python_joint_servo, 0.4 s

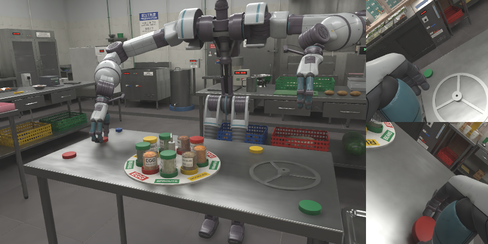R joints 42 75 -56 105 50 -34 31, 600 -458 31, 0 0 -100, 98 19 0, 49, tips 21 22 153, 30 90 154, 5 91 154. L joints 72 87 -68 123 57 -54 47, 578 439 248, 1 0 -100, -100 -1 -1, 75, tips 21 -10 153, 30 -106 155, 6 -106 155. Torso joints 538. Base. Camera 1666 423 445, -89 -37 -25, -38 92 -3
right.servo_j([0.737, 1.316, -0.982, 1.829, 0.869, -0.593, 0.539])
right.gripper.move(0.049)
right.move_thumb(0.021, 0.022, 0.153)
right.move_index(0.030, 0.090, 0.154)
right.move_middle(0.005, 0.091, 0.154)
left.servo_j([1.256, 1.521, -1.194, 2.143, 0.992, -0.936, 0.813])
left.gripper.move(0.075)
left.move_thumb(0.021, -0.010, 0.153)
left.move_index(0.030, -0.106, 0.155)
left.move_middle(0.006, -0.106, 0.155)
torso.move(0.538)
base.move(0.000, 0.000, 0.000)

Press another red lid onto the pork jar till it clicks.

right.servo_j([0.752, 1.251, -0.931, 1.966, 0.725, -0.794, 0.729])
right.gripper.move(0.034)
right.move_thumb(0.024, 0.057, 0.144)
right.move_index(0.029, 0.067, 0.148)
right.move_middle(0.006, 0.079, 0.151)
left.servo_j([1.255, 1.519, -1.195, 2.142, 0.992, -0.936, 0.813])
left.gripper.move(0.076)
